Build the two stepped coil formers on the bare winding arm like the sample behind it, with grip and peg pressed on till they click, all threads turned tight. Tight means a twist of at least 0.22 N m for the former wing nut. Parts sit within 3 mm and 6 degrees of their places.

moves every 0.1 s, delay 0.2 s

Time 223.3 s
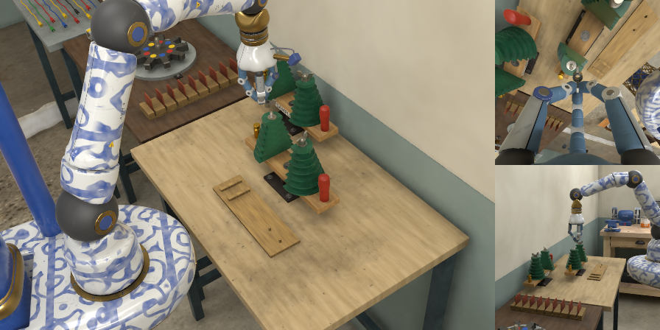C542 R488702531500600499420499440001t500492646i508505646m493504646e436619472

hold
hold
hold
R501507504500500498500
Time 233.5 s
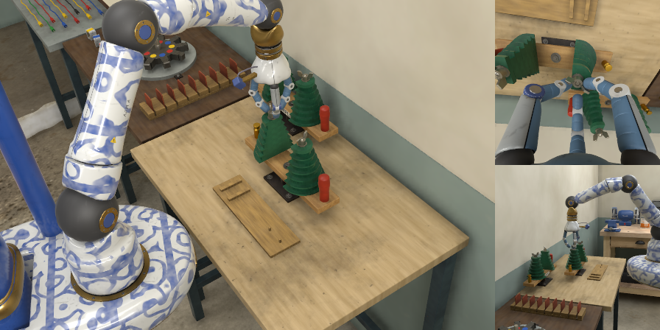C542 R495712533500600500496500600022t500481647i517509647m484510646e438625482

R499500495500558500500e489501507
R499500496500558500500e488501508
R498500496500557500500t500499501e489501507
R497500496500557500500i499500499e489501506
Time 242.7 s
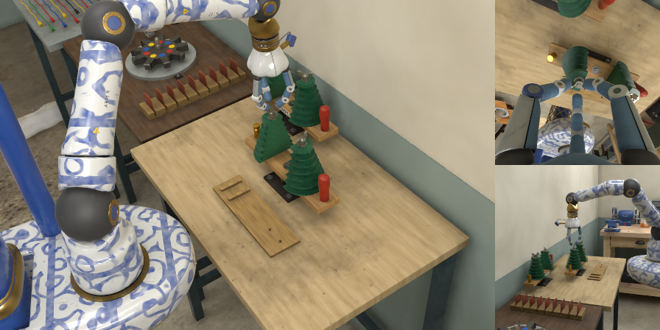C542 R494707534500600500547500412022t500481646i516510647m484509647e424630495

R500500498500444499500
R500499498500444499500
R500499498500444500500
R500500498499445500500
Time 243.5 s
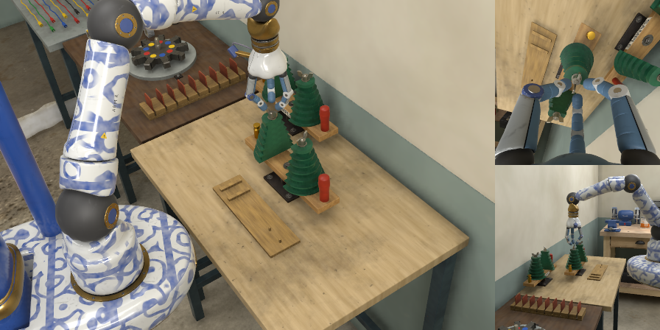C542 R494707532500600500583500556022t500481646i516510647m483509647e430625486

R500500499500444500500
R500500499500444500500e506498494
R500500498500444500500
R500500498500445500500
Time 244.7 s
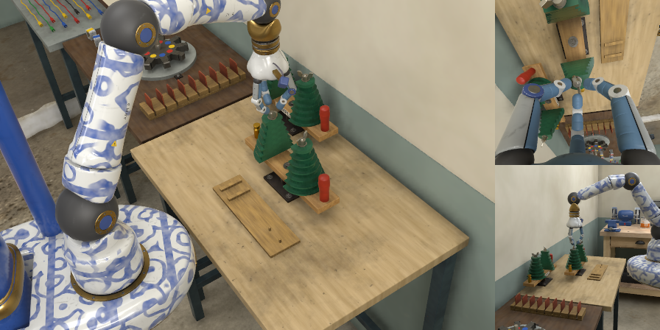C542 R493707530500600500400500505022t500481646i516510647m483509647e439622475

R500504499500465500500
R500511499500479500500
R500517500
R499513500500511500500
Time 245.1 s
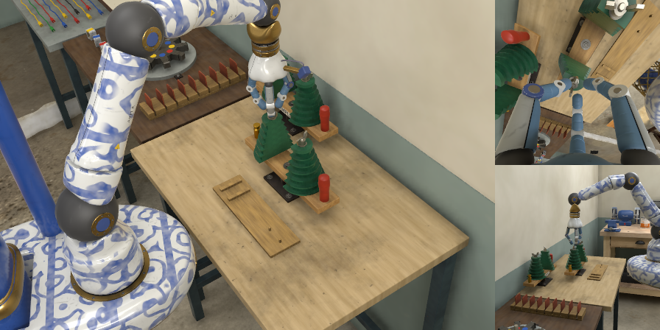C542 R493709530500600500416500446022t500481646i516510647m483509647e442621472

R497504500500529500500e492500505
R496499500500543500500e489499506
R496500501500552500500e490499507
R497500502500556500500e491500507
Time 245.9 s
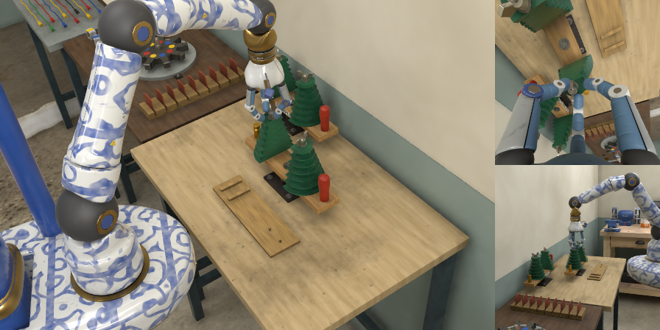C542 R491713531500600500413500549023t500480646i516510647m484511647e438622477

R500501504500556500500e491504512
R501501505500556500500t500501499m499498499e491505513
R501500505500555500500t500501499e493505511
R503500503500556500500e494505510
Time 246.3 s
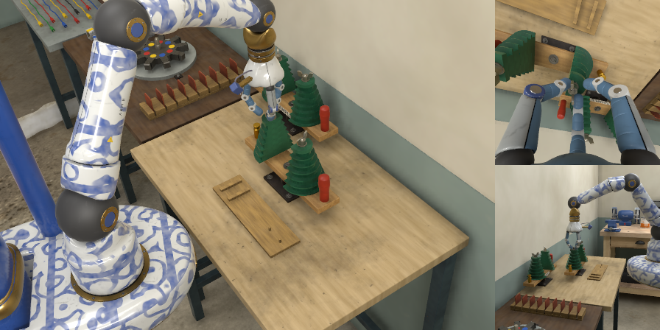C542 R491713533500600500478500598022t500481647i516510647m484510647e435623481

R503500503500556500500t500502499m499498500
R504500502501556500500
R504500501501556500500t500502499
R504500500500556500500e493507512
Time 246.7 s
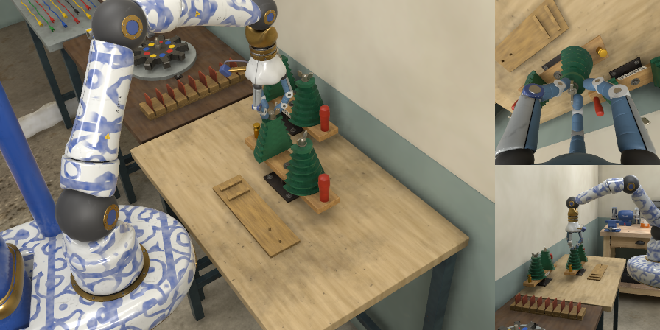C542 R492713534500600500558500581023t500480647i516510647m483510646e432626486

R504500500500556500500e492508513
R504500499501556500500e493507511
R504500497501555500500e493506509
R503500497500556500500m500498500e493506510
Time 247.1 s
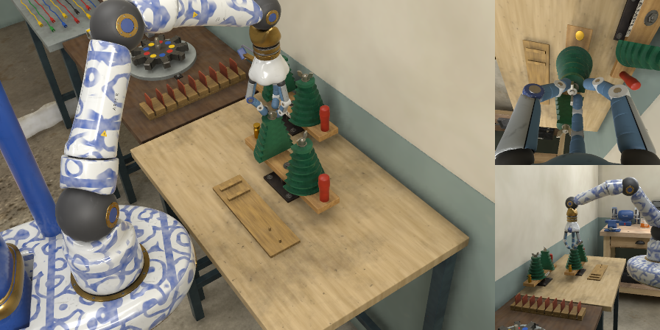C542 R494713534500600500600500500022t500481647i516510647m483510646e429629492

R503500496500556500500
R502500496500556500500
R501500495500556500500
R500500495500556500500e489508510
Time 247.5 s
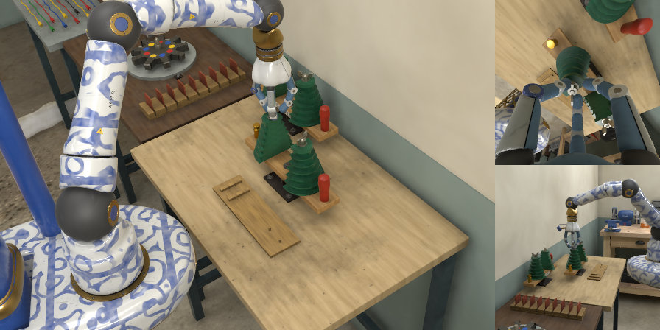C542 R495713533500600500574500433022t500481646i516510647m484509646e427631495

R498500496500555500500m499498500e488509511
R498501496500549500500e490508509
R498500497500539500500
R499500499500523500500
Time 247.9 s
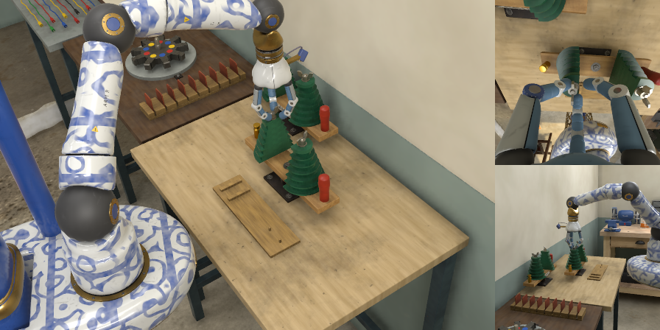C542 R495713531500600500501500400022t500481646i516510647m484509647e423634499

hold
R500500500m499499501
hold
R500499500500499500500
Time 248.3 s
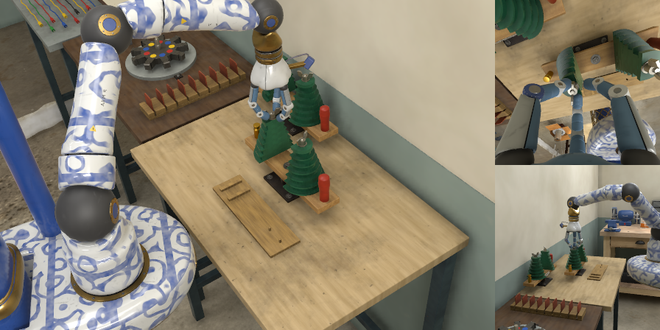C542 R495713530500600500473500404022t500481646i516510647m483509647e421636501

R500491500500495500500t500501500
R500483500500490500500
R499485500500481500500m500499499
R499492500500471500500t500499500
R500496500500459500500m501501499
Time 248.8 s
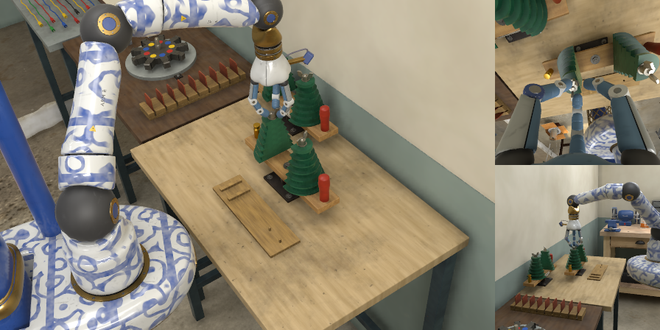C542 R495709531500600500484500401022t500482646i516510647m483509648e421633498

R499499500500450500500e506492491
R499500501500446500500m500501500
R499500501500445500500
R499499501500444500500
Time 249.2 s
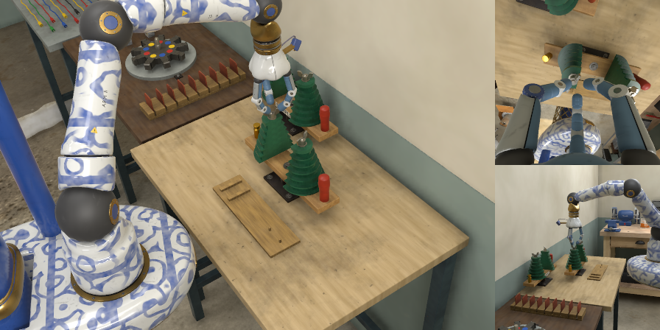C542 R494708531500600500537500407022t500481646i516510647m484509646e423631495

R498499501500444500500
R498499501500445500500e506494491
R499499500500445500500
R499500501500445500500
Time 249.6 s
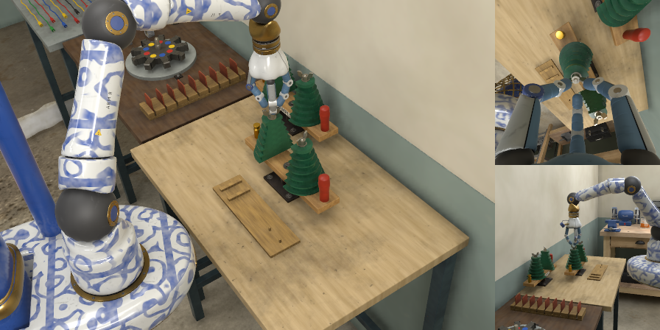C542 R494707531500600500597500476022t500481646i516510647m484509646e427626489

R499500501500444500500
R499500501500444500500
R499499501500445500500e505497493
R499500500500445500500
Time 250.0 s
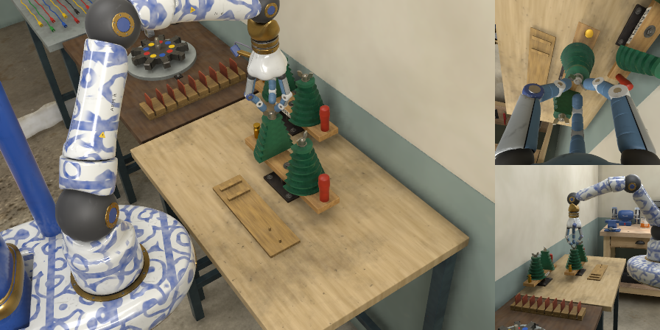C542 R493708532500600500588500547022t500481646i516510647m484509646e430625486

R498500500500445500500
R498500501500444500500
R498499501500444500500
R499500501500445500500
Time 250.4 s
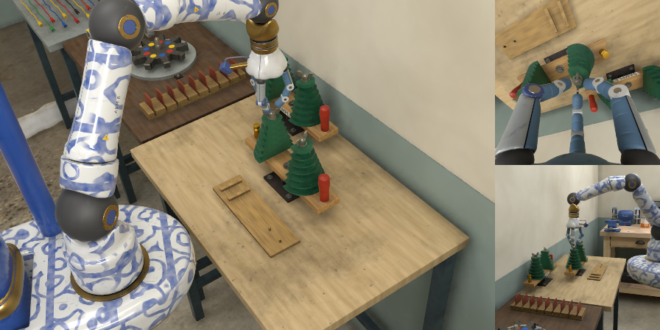C542 R493708532500600500525500597022t500481646i516510647m484509646e433623482

R499500501500445500500e505499495
R499499501500444499500
R498499501500444499500
R499500500500445500500
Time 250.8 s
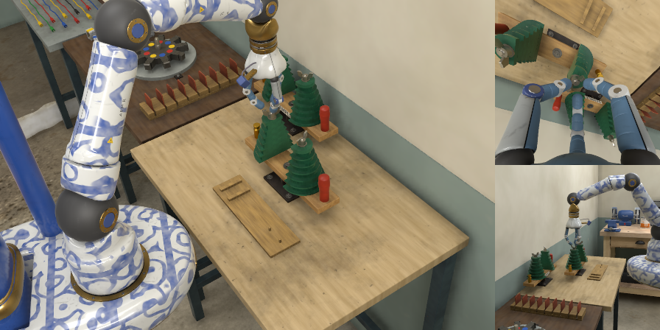C542 R492708532500600500445500583022t500481646i516510647m484509646e436622479

R499500500500445500500
R499500501500445500500e504500496
R498500501500446500500
R498502501500454499500
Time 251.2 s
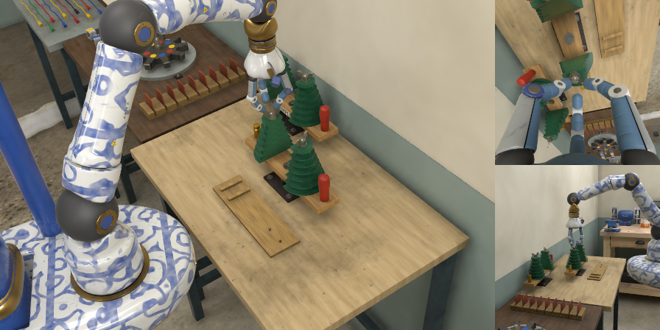C542 R492708533500600500401500515022t500481646i516510647m484509646e439622476

R500504500500466499500
R499511500500479500500
R499517500
R501512501500512500500
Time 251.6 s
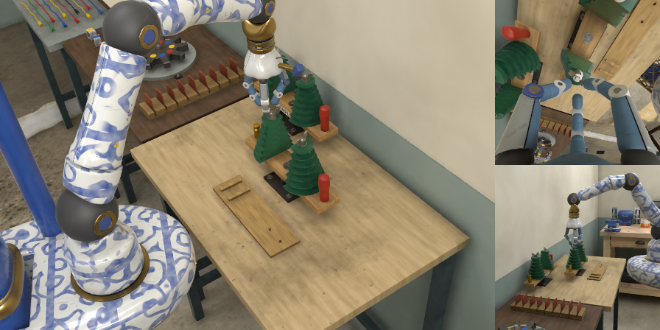C542 R491708533501600500414500449022t500481646i516510647m484509646e440622475

R502504501500530500500
R502501502500544500500
R503500503500553500500
R504500503500557500500e492503511
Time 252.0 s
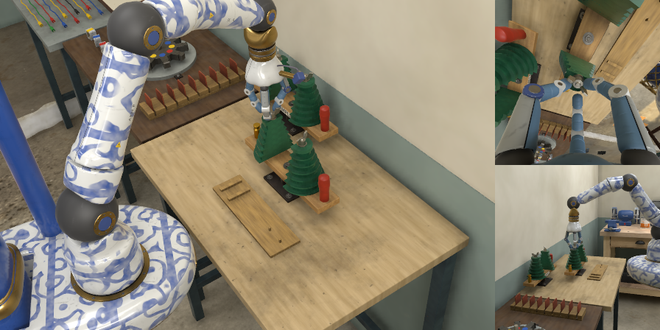C542 R491713534500600500408500461022t500481646i516510647m484509646e441623476

R505500501501558500500e492503511
R504500500500557500500i499499499
R504500499500557501500
R504500498500557500500
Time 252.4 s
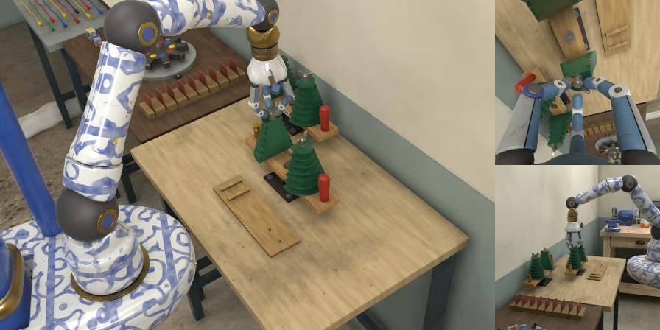C542 R493713535500600500409500542023t500481646i518510647m484509646e439624480

R504500497500557500500
R503500497500557500500i498500499e492503508
R502500496500557500500t500500501
R501500496500557500500
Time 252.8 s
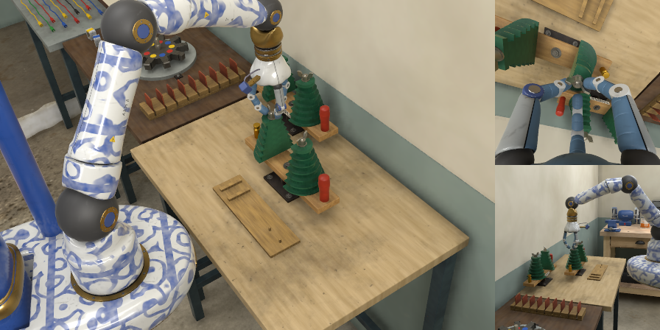C542 R495713534500600500483500598023t500481646i517509647m484509646e436626485

R501500495500557500500i498500499
R500500496501558500500e489502508
R498500496501558500500e487502509
R497500496500557500500e488503508
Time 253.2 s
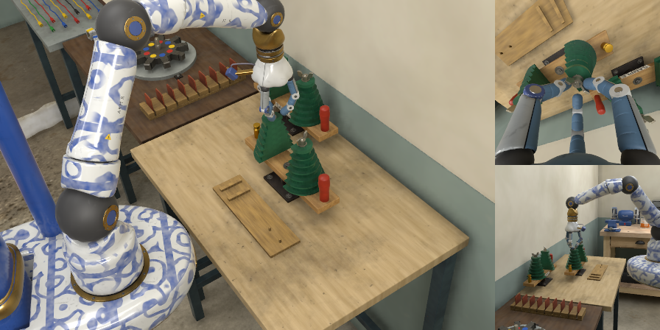C542 R496713532500600500555500584023t500481647i517509646m484509646e433627487

R497500497500557500500t500501499e489503508
R496500498500557500500i498500500
R496500498500557500500
R496500499500558500500e487506511
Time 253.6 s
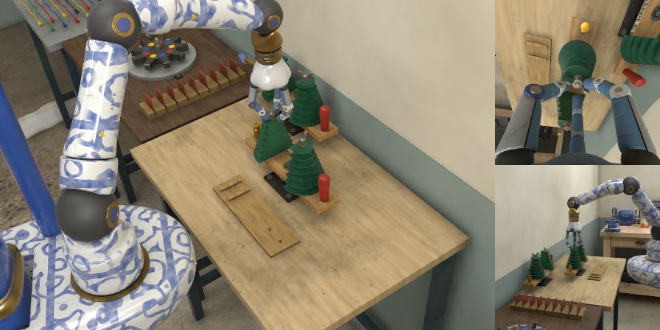C542 R494713530500600500600500502022t500481647i517510646m484509646e427628491

R495500501500558500500e486508512
R496500502500557500500e487509512
R496500502500556500500e488510512
R497500503500550500500i496500499e490510511
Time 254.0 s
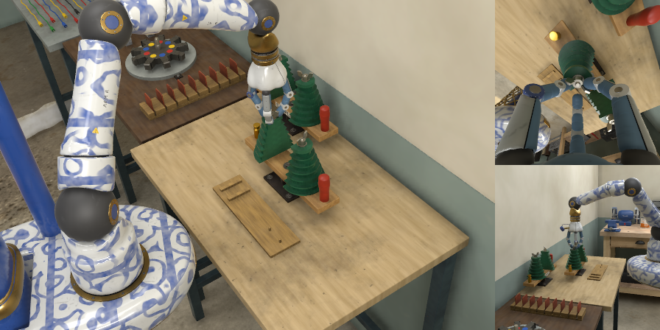C542 R492713530500600500574500433023t500481647i518510647m484509646e423630495

R499500503500541500500t500499500i494500499
R501501502500524500500i492500498
R502501501501509500500i490500497
Ri489500497
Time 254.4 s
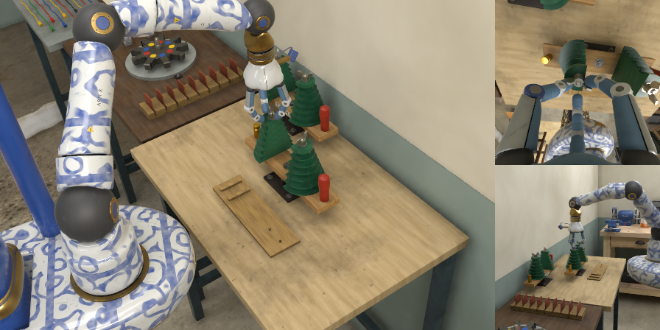C542 R490713531500600500510500401024t500482646i522509648m484509646e418634499

Rt500497501i488501497
R503500500500503500500i487501496
R502500501500516500500i486501496
R502501502500528501500t500497501i485501496
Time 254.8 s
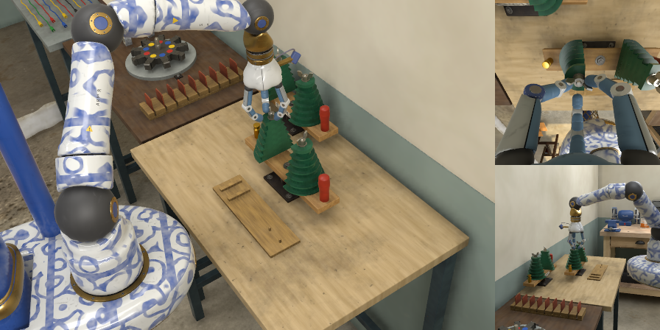C542 R490713531500600500503500400024t500483646i522509648m484509646e418634500

R502501502500521501500t500497501i484501496
Ri483501495
R503501499500503500500t500496501i482501494
Ri481501494
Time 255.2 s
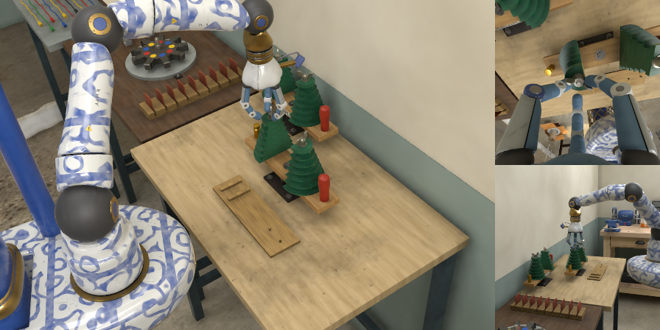C542 R490713532500600500477500403025t500482646i522509648m484509646e417636501

Ri480501493
R503500499500498501500t500495501i479501493
R504499498500481501500i478501493e505497498
R504499497500466501500i478501492
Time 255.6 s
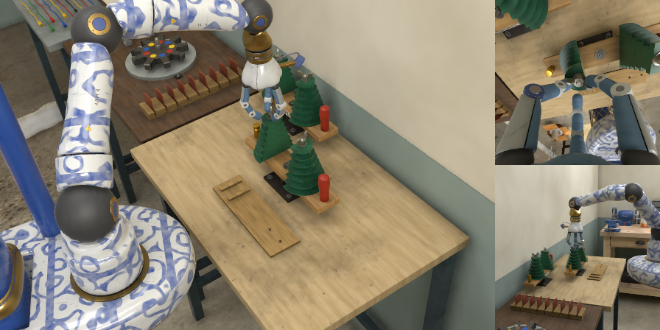C542 R490713532501600500476500403025t500482646i522509648m484509646e416636501

R503499498500474501500i480500492
hold
R499498499500499500500i486499494
Rt500498501i487499494
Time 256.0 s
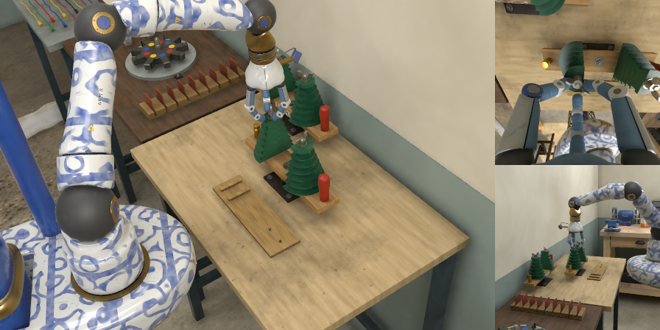C542 R492713531500600500510500400022t500480646i513511646m484509646e419634500

R499497499i488498494
R499488500t500499501i489498494
R498476499500500500500i490498495
R493462493500497500500t500501500
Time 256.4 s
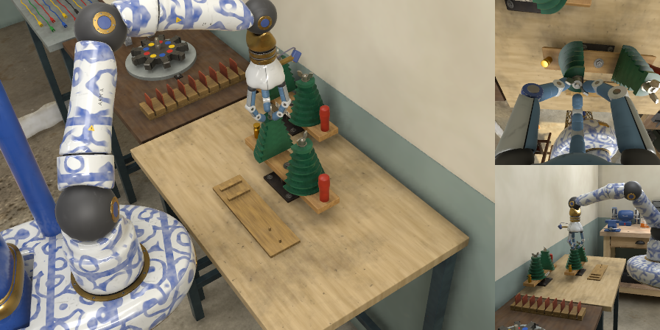C542 R492713531500600500511500401022t500479647i512511646m484509646e419634499

R486455485500492500500t500499499i499499498m497502500
R477459472500484500500t500494499i516504504m493504500
R468468461499478500500t500489499i524507505m488507500e475466450
R465475457499476500500t500485500i525509504m485509500e478467441
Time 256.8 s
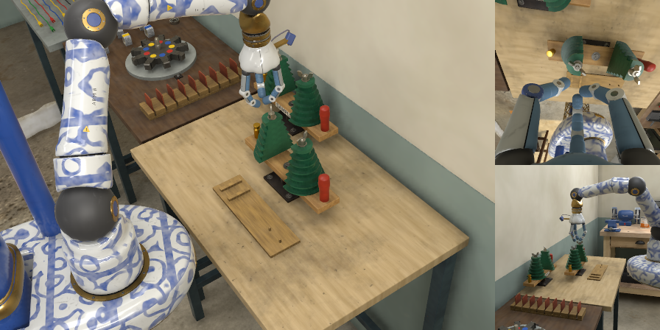C542 R488699528500600501517500401019t500478647i504510642m483510646e416627493

R468479460499477500500t500483500i522510501m484509500
R476484470499483500500t500482500i519510500m484509500
R485490480499489501500t500482500i517510500m484509500
R492496490498494501500t500482500i517509500m483510500
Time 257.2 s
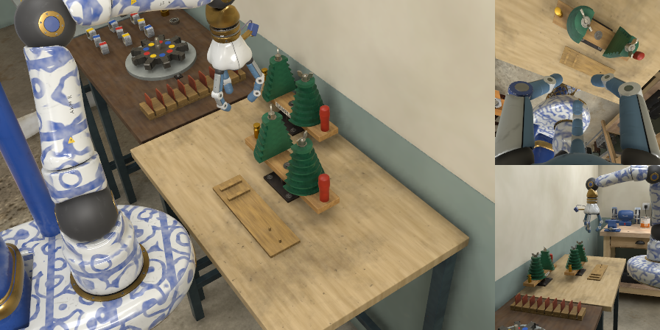C542 R474687512501600501548501412057t500462647i531518647m468518647e406612467

Rt500482500i517509500m483510500
Rt500482500i516509500m483510500
R499500500500500500500t500484500i516510500m484509500
Rt500486500i514509499m486508499
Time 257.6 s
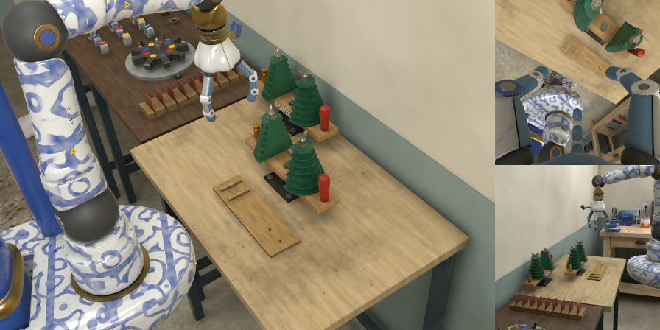C542 R470685507500600500557500418103t500440647i551529647m449530647e408609455

Rt500492500
Rt500494500
Rm498501500
hold
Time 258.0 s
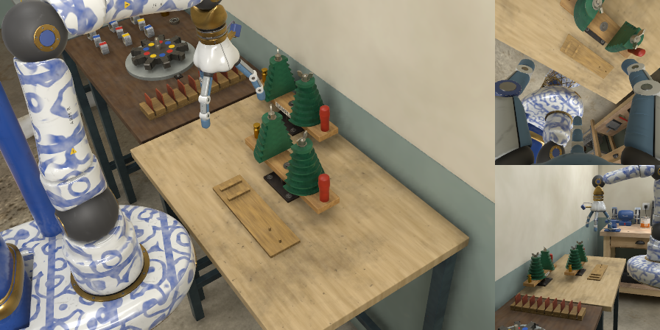C542 R469685507500600500557500418142t500421647i569540646m431540646e408609454

hold
hold
hold
hold
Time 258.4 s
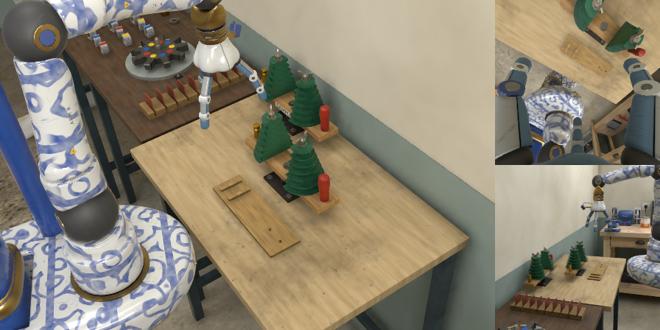C542 R469685507500600500557500418142t500418647i571541646m429541646e408609455

hold
hold
hold
hold
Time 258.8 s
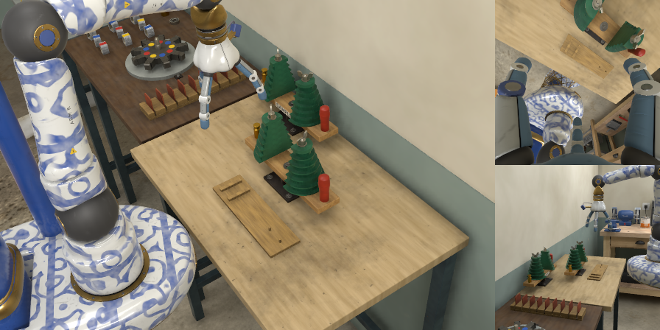C542 R469685507500600500557500418142t500418647i571541646m429541646e408609455

hold
hold
hold
hold
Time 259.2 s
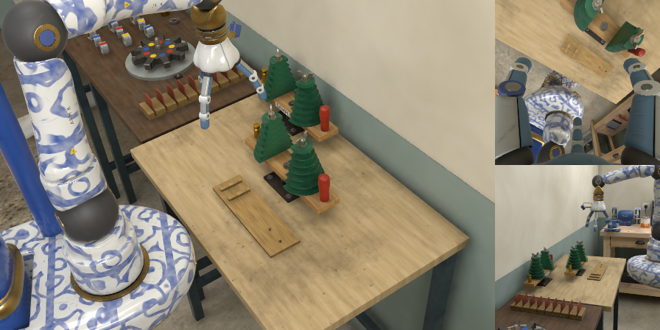C542 R469685507500600500557500418142t500418647i571541646m429541646e408609455

done
